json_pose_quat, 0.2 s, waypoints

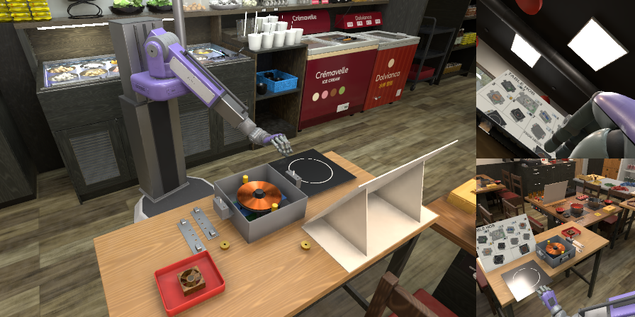R 694 155 13, 87 -25 -42, 41 -12 91, 19, tips 15 31 122, 21 65 123, 4 65 123, -12 65 120, -27 67 108. Base. Camera 1284 -753 668, -59 60 -54, 71 70 0
{"arm": {"position": [0.694, 0.155, 0.013], "rotation": [0.430, 0.674, 0.507, 0.322], "gripper": 0.019, "thumb": [0.015, 0.031, 0.122], "index": [0.021, 0.065, 0.123], "middle": [0.004, 0.065, 0.123], "ring": [-0.012, 0.065, 0.120], "little": [-0.027, 0.067, 0.108]}, "base": [0.000, 0.000, 0.000]}

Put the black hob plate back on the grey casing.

{"arm": {"position": [0.712, 0.150, 0.013], "rotation": [0.430, 0.674, 0.507, 0.321], "middle": [0.004, 0.064, 0.122]}}
